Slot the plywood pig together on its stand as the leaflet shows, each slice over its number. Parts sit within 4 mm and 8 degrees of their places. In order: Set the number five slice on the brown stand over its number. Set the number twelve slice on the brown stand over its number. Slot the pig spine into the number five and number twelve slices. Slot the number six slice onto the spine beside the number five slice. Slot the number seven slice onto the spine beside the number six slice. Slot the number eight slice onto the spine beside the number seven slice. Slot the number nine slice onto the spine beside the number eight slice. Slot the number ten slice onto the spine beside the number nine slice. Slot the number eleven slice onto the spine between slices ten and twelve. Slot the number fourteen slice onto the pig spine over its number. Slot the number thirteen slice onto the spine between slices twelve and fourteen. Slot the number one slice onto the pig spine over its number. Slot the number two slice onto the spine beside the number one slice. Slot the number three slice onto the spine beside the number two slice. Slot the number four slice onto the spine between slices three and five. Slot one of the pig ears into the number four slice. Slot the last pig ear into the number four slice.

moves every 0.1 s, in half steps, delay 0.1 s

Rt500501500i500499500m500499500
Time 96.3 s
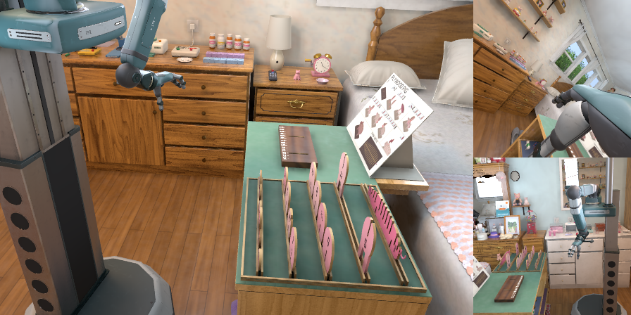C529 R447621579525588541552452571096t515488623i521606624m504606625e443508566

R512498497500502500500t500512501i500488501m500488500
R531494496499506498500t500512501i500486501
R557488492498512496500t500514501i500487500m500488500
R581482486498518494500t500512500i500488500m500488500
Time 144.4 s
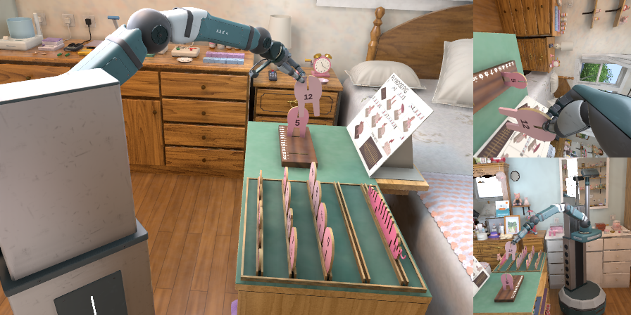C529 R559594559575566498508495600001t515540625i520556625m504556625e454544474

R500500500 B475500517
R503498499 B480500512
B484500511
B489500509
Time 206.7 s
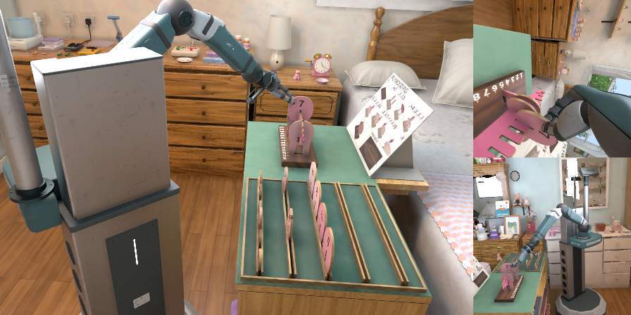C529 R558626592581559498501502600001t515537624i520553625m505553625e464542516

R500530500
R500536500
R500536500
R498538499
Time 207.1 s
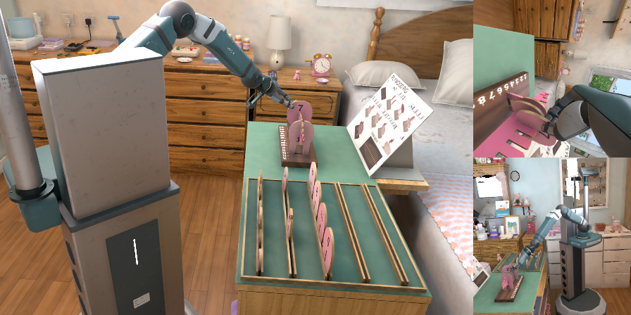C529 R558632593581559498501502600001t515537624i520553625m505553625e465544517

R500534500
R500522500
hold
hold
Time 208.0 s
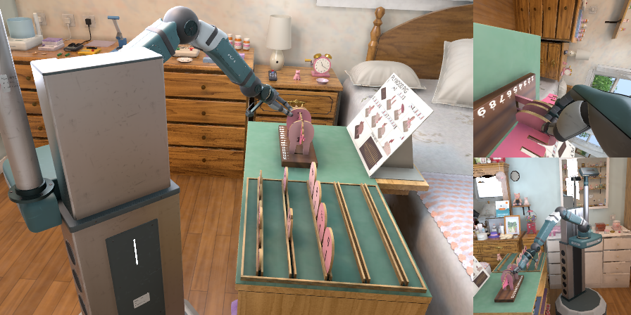C529 R558638592581559498501502600002t515536624i521553625m504553625e467548519

R483480502500498500500
R474464501i500502500
R487440495502502504500t500501500i500503500m500503500
R514426485502508508500i501503500
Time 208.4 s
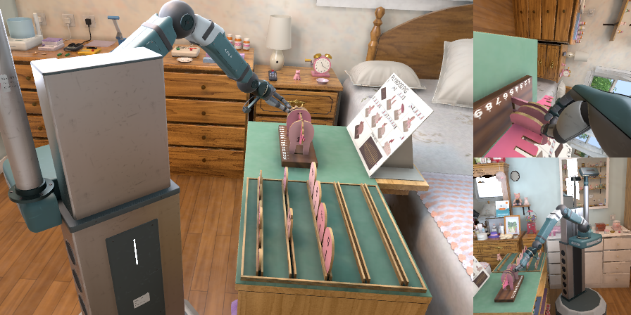C529 R554633592580559499500502600007t515534624i520556625m504556625e464544518

R549442464503514511500
R573468447502520513500m500501501
R575488444502520513500
R561492452501516510500
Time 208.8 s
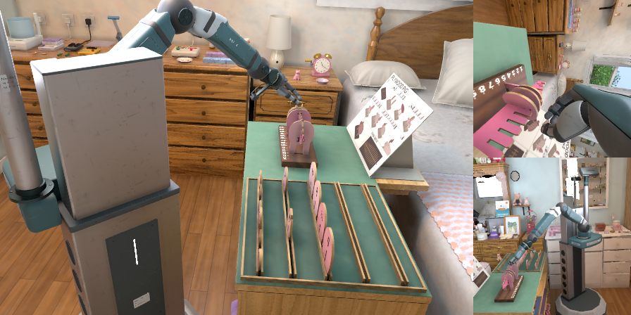C529 R565623584575566491511501599009t515535624i521559625m504558625e465540513

R535494472501510505500
R514496488502504501500
hold
hold
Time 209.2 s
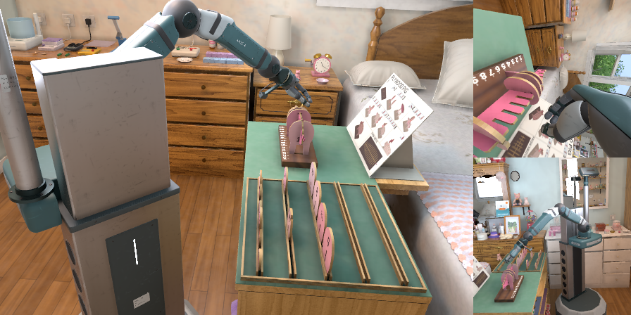C529 R571623579572568487517500599009t515535624i521559625m504559626e468542511

hold
hold
hold
R501500498
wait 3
B501500498
B505500493
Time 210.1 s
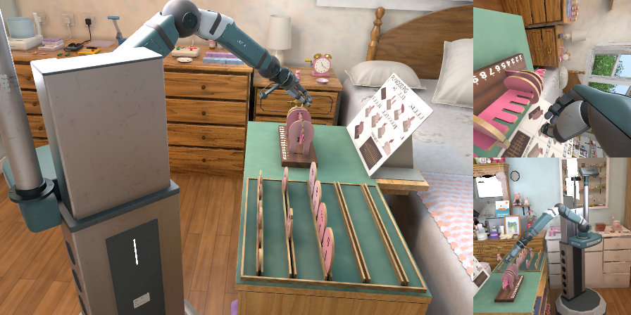C529 R571622579572568487517500599009t515535624i521559625m504559626e468542511

B512500487
B519500482
B525500479
R500500500 B531500474
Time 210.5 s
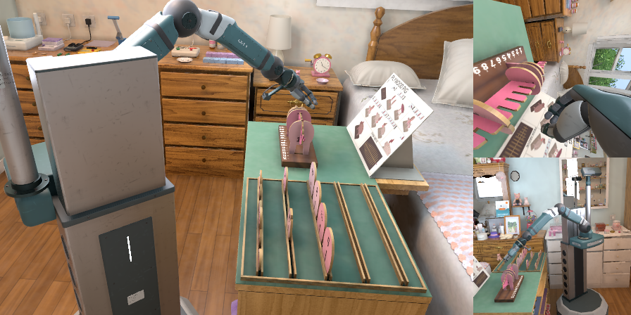C529 R575622574571568483523500597009t515535624i521559625m504559626e468542512

B537500467
B543499461
R500500500 B548499453
B553499446
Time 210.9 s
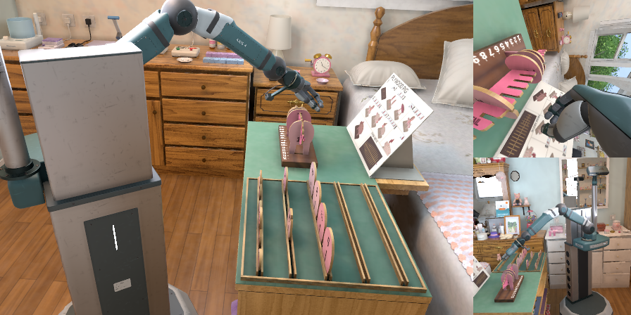C529 R579622567568568474535500594009t515535624i521559625m504559626e466542519

R500500500500500500500 B557498440
B562498433
R500500498 B566497428
B569497423
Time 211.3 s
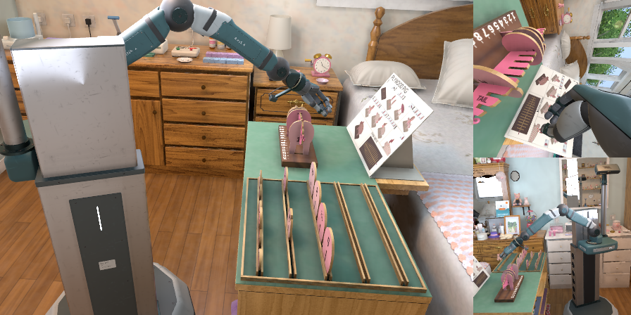C529 R583622557562568462552500585009t515535624i521559625m504559626e463542530

B571496419
B572496417
B574495413
B575495413
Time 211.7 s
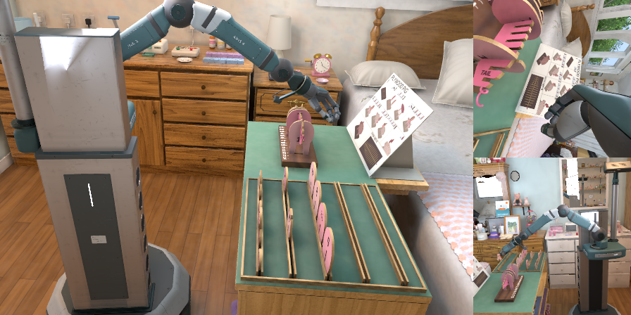C529 R586622542552568448571500571009t515535624i521559625m504559626e463542544

B576494412
B576494412
B574494415
B573495418
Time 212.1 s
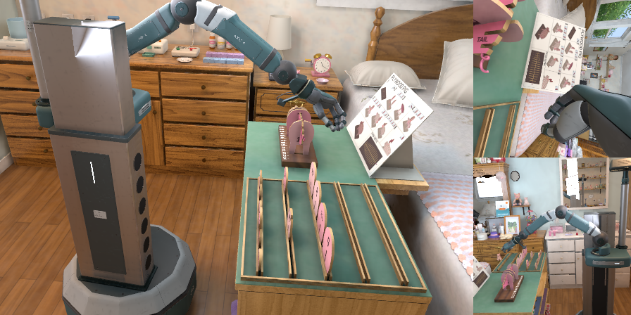C529 R585622525537568437586500550009t515535624i521559625m504559626e466542558

B571495419
B569495421
B566495424
B561495430
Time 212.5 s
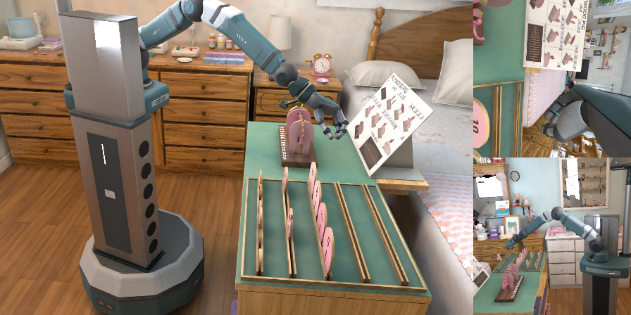C529 R580622510521568430596500529009t515535624i521559625m504559626e473542570

B557496435
B553496442
R500500500 B549497446
B543497452
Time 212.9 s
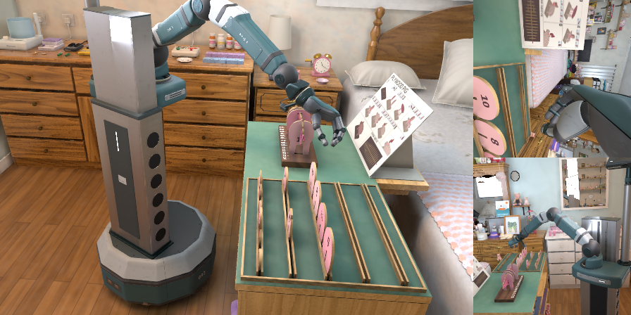C529 R574622499507568427600500510009t515535624i521559625m504559626e480542579

B537498459
R499500499 B532498466
R502500501 B525499474
B519499482
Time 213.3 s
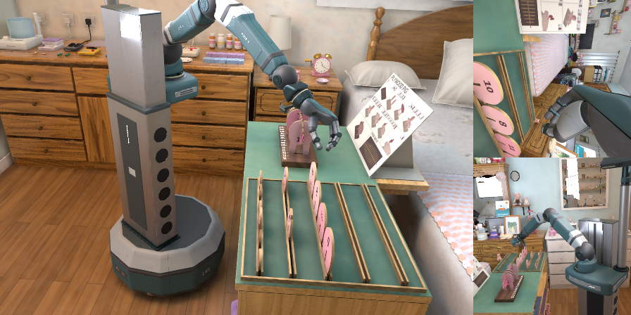C529 R569622492498568427600500498009t515535624i521559625m504559626e486542583

R500500500 B512499488
R502500501
hold
hold
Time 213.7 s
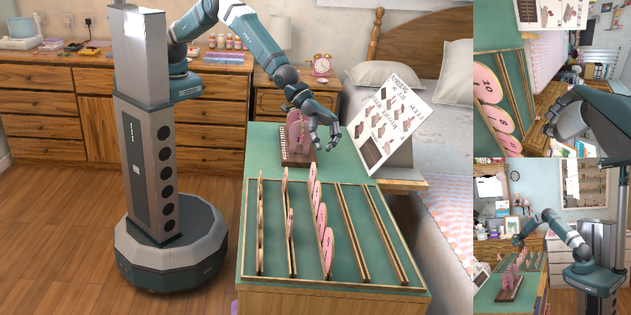C529 R570623493497568427600500496009t515535624i521559625m504559626e489542586

hold
hold
hold
hold
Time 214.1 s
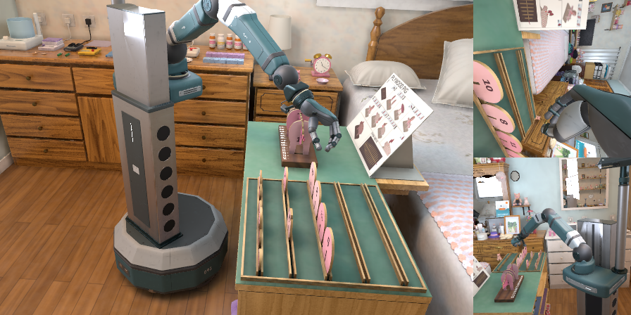C529 R569623492497568427600500495009t515535624i521559625m504559626e489542585

hold
hold
R498522499t500492500i500508500m500508500
R497546498
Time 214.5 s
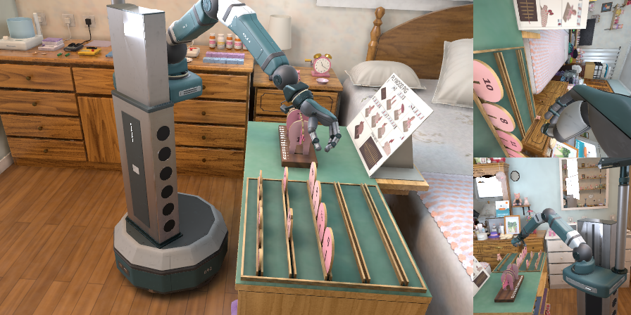C529 R569623492497568427600500495009t515535624i521559625m504559626e488542585

R497570498
R498580496
R497576498
R498560499
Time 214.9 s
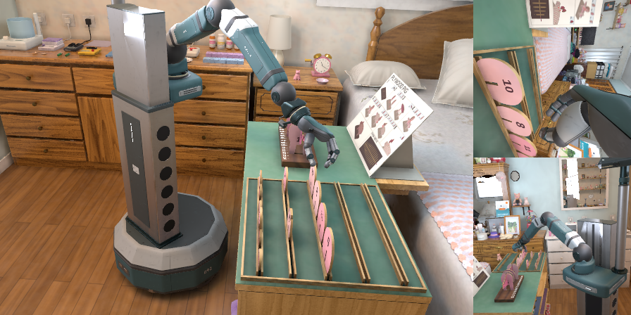C529 R568638491496568427600500495024t515527624i521567625m504566626e491548582

R500532500
hold
hold
hold
hold
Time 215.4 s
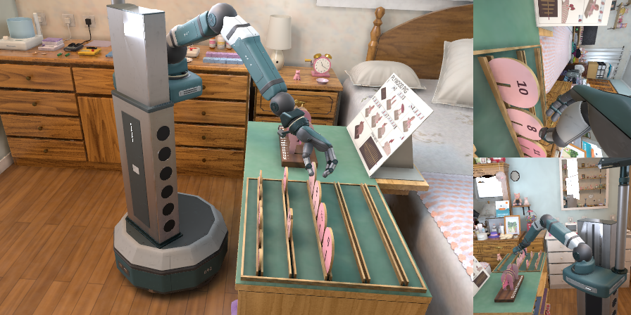C529 R568643491496568427600500495024t515527624i521567625m504567626e493553580

hold
R500500503
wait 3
R501518498t500505500i500495500m500494500
R500536497501502498500
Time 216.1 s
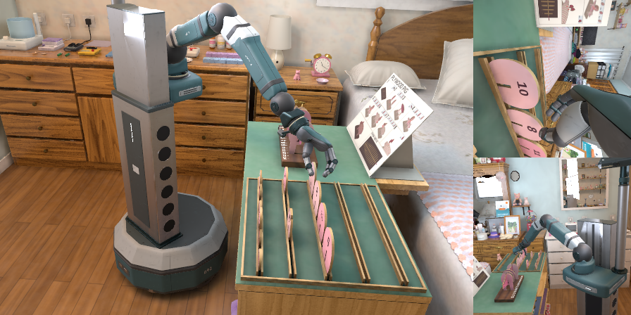C529 R568643491496568427600500495024t515527624i521567625m504567626e493552580

R498542499t500505500i500495500m500494500
R500532500500500500500t500504500i500495500m500494500
R499518502t500504500i500495500m500494500
Rt500504500i500494500m500494499
